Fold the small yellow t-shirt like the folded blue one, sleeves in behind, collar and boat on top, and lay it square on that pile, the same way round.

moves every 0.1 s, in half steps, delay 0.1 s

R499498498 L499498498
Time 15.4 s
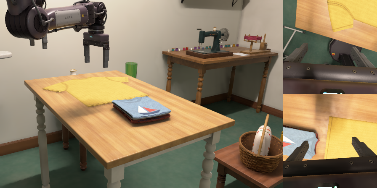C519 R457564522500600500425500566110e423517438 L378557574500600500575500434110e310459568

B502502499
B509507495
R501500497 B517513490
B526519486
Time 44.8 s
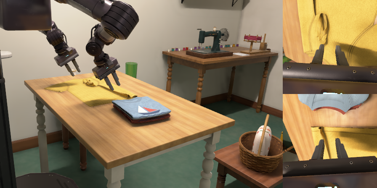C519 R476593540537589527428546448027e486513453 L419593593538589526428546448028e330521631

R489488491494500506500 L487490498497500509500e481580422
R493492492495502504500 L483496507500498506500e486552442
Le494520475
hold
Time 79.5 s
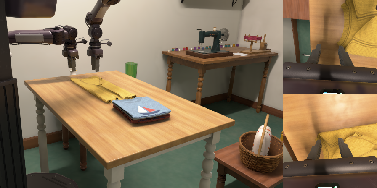C519 R438596629500600500554500416042e465490570 L405595625498597523558520421043e326546574

L495490504515496487500e463494501
L496492495513498488500e463492503
L498494488508500487500e465492503
L496496482505502488500e468490500
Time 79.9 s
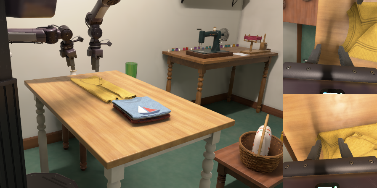C519 R438596629500600500554500416042e465490570 L404593627505594534562524425043e317544575

L492498475501502489500e473490500
L492498473499502490500e477492501
L490500476498500492500e480494498
R501498497 L490502476496500495500e485496499
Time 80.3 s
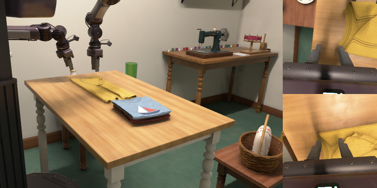C519 R438596629500600500554500416042e465490570 L402593622513592536562520425043e309542576

L493500479496500495500e489496499
L494500487e495500497
L498500492
L501498496500502500500
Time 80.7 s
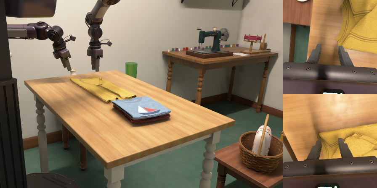C519 R438596629500600500554500416042e465490570 L401593619517593534563517424043e306540576

L501498497
hold
hold
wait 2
L501500496
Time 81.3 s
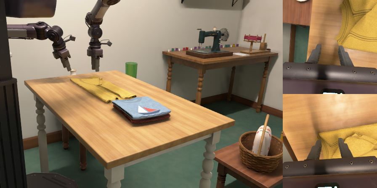C519 R438596629500600500554500416042e465490570 L400593618517593534563516424043e306540576

hold
L501498497
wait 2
R499502498 L505500494496500501500
R499504498500498500500 L510504491490500503500
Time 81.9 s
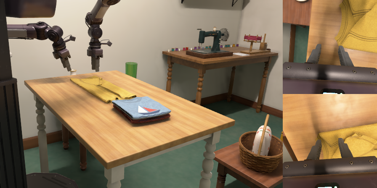C519 R438596629500600500554500416042e465490570 L401593618517593534563516424043e306540576

R499506498498498501500 L513508489487500504500
R498508501498498501500 L515508487485502505500
R499510503498496501500 L516512484483502505500
R499510503496496499500 L516514484483502505500
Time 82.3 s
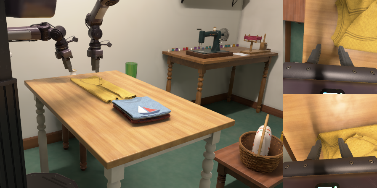C519 R438598629500600499555499417042e463491571 L403595616515596524562510422043e316546566

R498510501 L518516484483502505500
R496510501498498501500 L517518486483502505500
R498510501498496501500 L517518486483502505500
R498508501 L517518486485502505500
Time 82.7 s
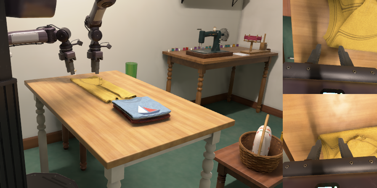C519 R438601630500600496557497418042e458493572 L407599613511599511560502420043e330548558

R497506499498498501500 L513516488487502504500
R497506499498498501500 L510514491489502504500
R499510498 L505514494
R499516498 L499518498
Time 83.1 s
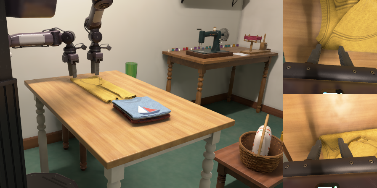C519 R437603631500600494559496419042e454495573 L410603611508600499559495419043e339548555

R499516496 L499518498
R499514496 L499514498
R501512497 L499510498500500500497
R501508496 L499508498500500500509
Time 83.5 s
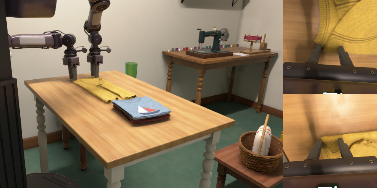C519 R437607631500600494559496419042e451498573 L410607611508600499559495419043e338548558

R501506496 L499506498
R501504496 L499506498
R499502496
R499502498 L499502498
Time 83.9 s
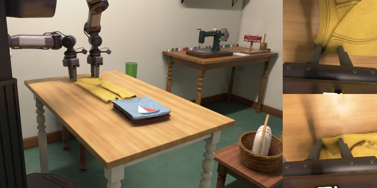C519 R437608631500600494559496419042e450499573 L410608611508600499559494419041e337548558

hold
R499500496500500500497
R499500496500500500509
hold
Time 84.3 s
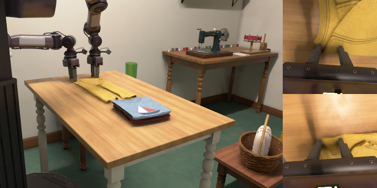C519 R437609631500600494559495420042e449499573 L410608611508600499559494419042e337548558

hold
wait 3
R500502494500500500496 L501502496500500500496
R502502493500500500491 L503502495500500500490
R503502491 L502502493
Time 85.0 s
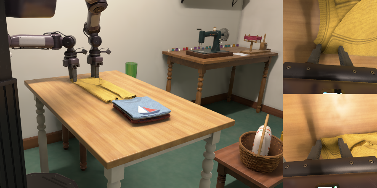C519 R437609631501600494559495420042e448499573 L410608611508600498559494419042e337548558

R503502491501500502490 L504502492501500502490
R505502490 L502504493501500502497
R504502492500500500492 L502504493500500500493
R504502492 L502502493
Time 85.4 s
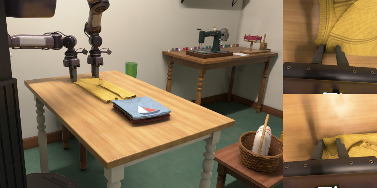C519 R438609630500600494559495420026e451499572 L411608610507600499559494419025e337548559

R502502493500500500496 L501504496500500500496
R504502492 L502504493
R504502492501500502495 L502504493503498501496
R504502492 L502504493
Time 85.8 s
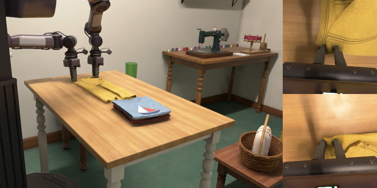C519 R439609629500600494559495420017e452499572 L412608609508600499559494419017e338548558

R504504492500500500496 L502504493500500500495
R503504491 L502504493
R503502491500500500495 L502504493500500500497
R504504492 L503504491
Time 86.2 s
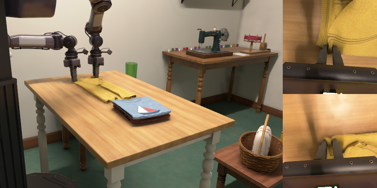C519 R439608628500600494559495420014e454498572 L412608608508600499559495420013e337548559

R504504492 L502504493500500500497
hold
hold
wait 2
R501498497 L499500498
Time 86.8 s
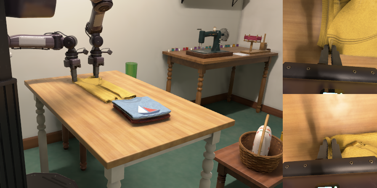C519 R439608627500600494560495420009e455498571 L413608608508600499559495420007e337548559

L499500498500500500505
hold
L499500498
hold
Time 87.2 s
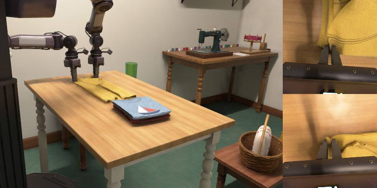C519 R439608627500600494560495420009e455498571 L413608608508600499559494420007e337548558

L499500498500500500495
L501500497500500500494
L501500497500500500494
L499500498500500500494
L499500498500500500495
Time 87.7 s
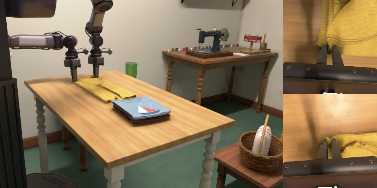C519 R439608627500600494560495420009e455498571 L413608608508600499559494420010e337548558

hold
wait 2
L499500498500500500490
hold
hold
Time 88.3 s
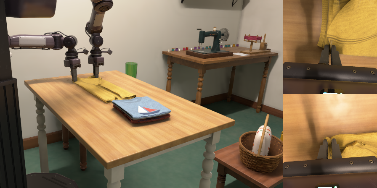C519 R439608627500600494560495420009e455498571 L413608608508600499559494420005e337548558

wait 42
Le504500518
Le507498527
Le509498529
Le510498530
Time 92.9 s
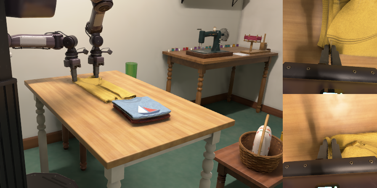C519 R439608627500600494560495420009e455498571 L413608608508600499559494420005e337548561

Le509498535
Le506496540
Le503494543
Le501492548
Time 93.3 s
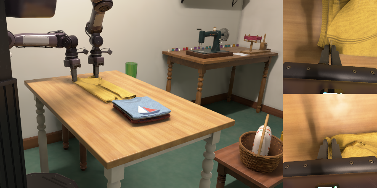C519 R439608627500600494560495420009e455498571 L413608608509600499559494420005e338548568

Le496488554
Le493486559
Le491482564
Le489478564
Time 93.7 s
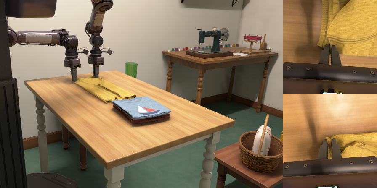C519 R439608627500600494560495420009e455498571 L413608608508600499559494419005e337545579

Le491472564
Le493470563
Le494466561
Le498464559
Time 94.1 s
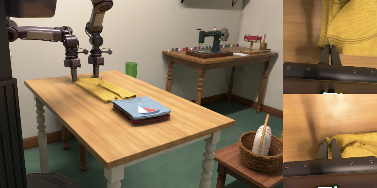C519 R439608627500600494560495420009e455498571 L413608608508600499559494420005e334540593

Le501462556
Le505460555
Le508456552
Le513454548
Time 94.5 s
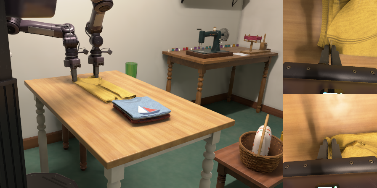C519 R439608627500600494560495420009e455498571 L413608608508600499559494420005e333531605

Le516454545
Le520454542
Le523452539
R503496495 L501496497501500502500e522458529
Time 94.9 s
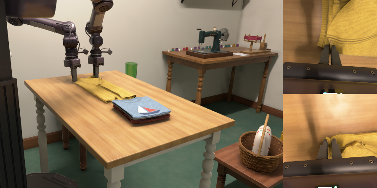C519 R439608627500600494560495420009e455498571 L413608608508600499559494420005e335521616

R505488494 L501488496e518472517
R506482492 L502482493501502502500e514484510
R505478490503500501495 L503478491e514492504
R507476487 L507476487503500503500e515494501
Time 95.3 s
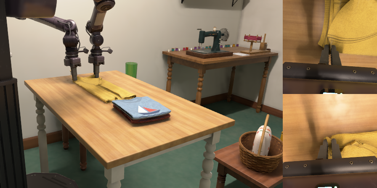C519 R440606627500600494559495420008e458496571 L413606608507600499559495419005e338514620

R507472487503502501500 L508474487
R510472484504502501500 L510474486503500503500
R511472482503500503500 L510472484e525488505
R511470482503500503500 L513470481503500501500e528478510
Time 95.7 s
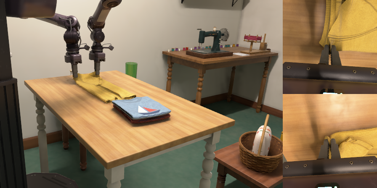C519 R442601625499600496559498419005e467492569 L415601605505600501559498419005e342513621

R512470479 L512470479503500501500e535472510
R514470479503500501500 L512470477503500503500e533476506
R516470476 L516470476e530486501
R517468474 L516470476e525492498
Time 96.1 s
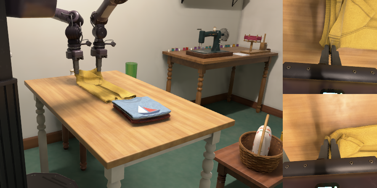C519 R445594621497600499559500419005e476487564 L418594601504600503559500419005e348508623

R517468474 L517468474e525492498
R517468474 L517468474e527490498
R516468472 L517468474
R517468474 L518468471
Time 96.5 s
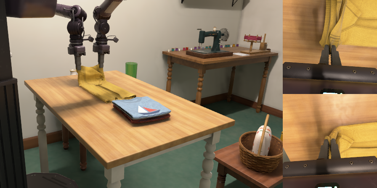C519 R449587615497600499559501419005e483483559 L422587596504600503559500419005e353506622

R516470472 L518470471e534476500
R518470471 L516470472e535464504
R518470471 L517470474e534464502
R516472472 L517472474e533466498
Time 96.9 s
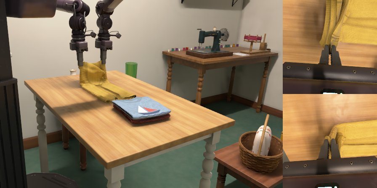C519 R453581609497600499559501419005e489479553 L426581590504600503559501419005e361501622

R517472474 L518472471e535460497
R517474474 L516472472e534460495
R517474474 L515474474e532462494
R516476476 L516476476e531462492
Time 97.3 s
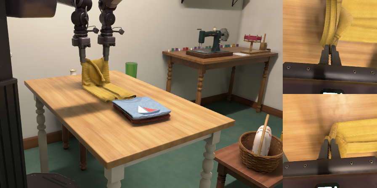C519 R457575604497600499559501419005e494475547 L430575584504600503559501419005e369492621

R514478477 L514478477e525462494
R512480477 L512480479e525462492
R512482477 L512482479e524462490
R512486479 L512486479e524466488
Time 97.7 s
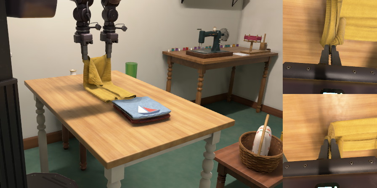C519 R461570598497600499559501419005e498472541 L434570579504600503559501419005e375484619

R511488482 L510490480e521476487
R509492482 L508492481e517482488
R507494483 L508494485e517480488
R507496487 L505496488e510488493
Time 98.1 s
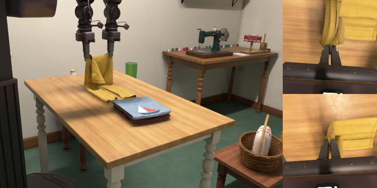C519 R464568594497600499559501419005e501470537 L437568575504600503559501419005e380478616

Le505494496
hold
hold
hold
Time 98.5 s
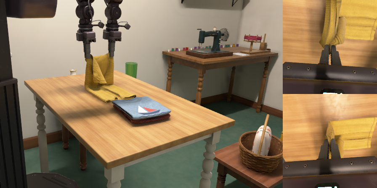C519 R465567593497600499559501419005e501471535 L438567573504600503559501419005e382476615

L497498499
hold
hold
L496498499
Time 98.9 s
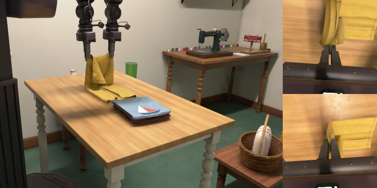C519 R465567593497600499559501419005e501471535 L438567573504600503559501419005e382476615

hold
L496498501
hold
hold
hold
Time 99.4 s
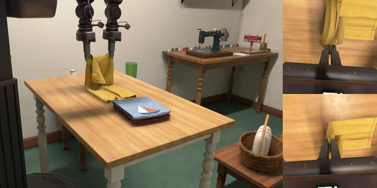C519 R465567593497600499559501419005e501471535 L438567574504600503559501419005e382476615

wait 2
R496498501 L496498499
R494498502 L494498502 B499499500
R493498504 L493498504 B499497500
R493498504 L493498504 B498496500
R492498507 L494500506 B498495500
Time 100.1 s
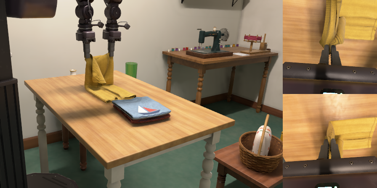C519 R465567593497600499559501419005e501471535 L438567574504600503559500419005e382476615

R490498509 L490500509 B497494500
R489498512 L487498511 B497493500
R487500512 L485498513 B496493500
R485498513 L486498515 B496492500
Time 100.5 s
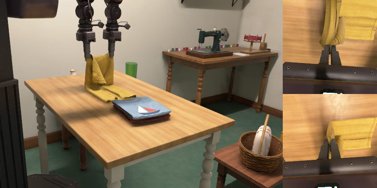C519 R465567593497600499559501419005e502471536 L438567574504600503559500419005e381475615

R484498516 L485498517 B496491500
R485498517 L484498516 B495490500
R485498517 L485500517 B495489500
R483498518 L483500518 B495488500
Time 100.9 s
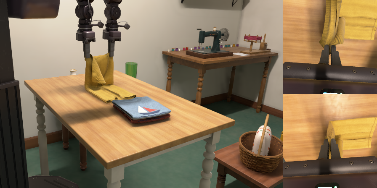C519 R465567593497600498559500419005e502471536 L438567574504600503559500419005e380475614

R481498521 L481498521 B494487500
R480498523 L480498523 B493487501
R480498523 L480498523 B494487501
R478498524 L478498524 B494486500
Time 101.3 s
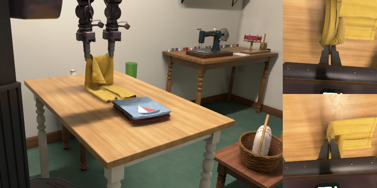C519 R465567593497600499559501419005e503472536 L438567574504600503559500419005e379475612

R478498524 L479500526 B493486500
R480498523 L479500526 B493486500
R480498523 L478498524 B493485500
R478498524 L478498524 B493485500
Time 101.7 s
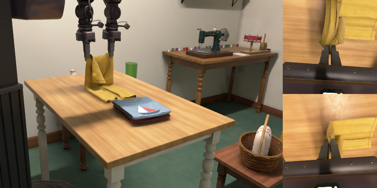C519 R464567593497600499559501419005e503472536 L438567574504600503559500419005e377474609

R479500526 L478498524 B493485500
R479498526e471496528 L478498524e473494513 B493485500
R479498526 L479500526e472490511 B493485500
R479498526 L479500526 B493485500
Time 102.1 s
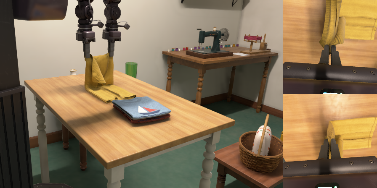C519 R464567594497600498559500419005e502472535 L438567574504600503559500419005e375473606

R480500523 L478498524 B493486500
R480498523 L480498523 B493486501
R480498523 L480498523 B494486501
R479498521 L480500523 B494486500
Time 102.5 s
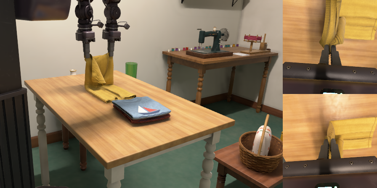C519 R464567594497600499559501420005e501472534 L437567574504600503559500419005e373472602

R483498520 L482500523 B494487500
R485498519 L483498520 B494488500
R485498517 L483498518 B494488500
R483498518 L484500516 B495489500
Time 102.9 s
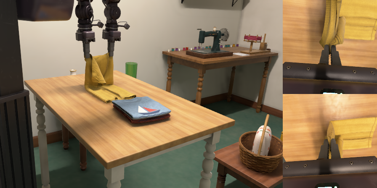C519 R464567594497600498559501420005e499473533 L437567574504600503559500419005e371472598

R486498515 L486498515 B495490500
R488500514 L486498517 B495490500
R487500512 L488500514 B496491500
R491498511 L488498510 B497492500
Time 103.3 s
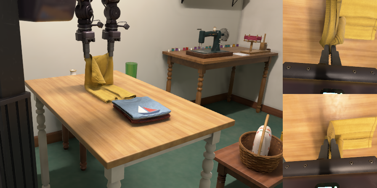C519 R464567594497600498559500420005e497473532 L437567574504600503559500419005e370472594

R492498509 L490498509 B497493500
R492498507 L492498509 B497494500
R492498507 L494498506e496496499 B497495500
R495498504e482502508 L494498506e496494499 B498496500
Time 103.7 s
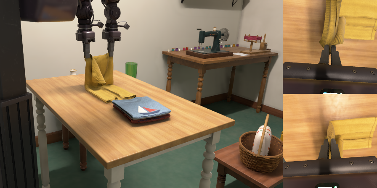C519 R464567594497600499559500420005e496474531 L437567574504600503559500419005e369471591

R496496501 L494498502e498498501 B499497500
L498498501 B499498500
R497504499 L497502499
R499498498
